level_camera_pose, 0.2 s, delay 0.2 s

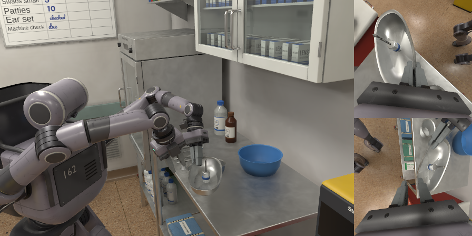R -27 478 917, 23 92 32, 85 -34 40, 29. L 45 557 1075, 0 81 -58, -75 38 54, 9. Camera 1558, -2 33 94, 100 6 0
R493619479523592532585466540029 L511639519500581442425538554009

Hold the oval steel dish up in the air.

R498629480529589536588461526029 L509639521498582442427538556005
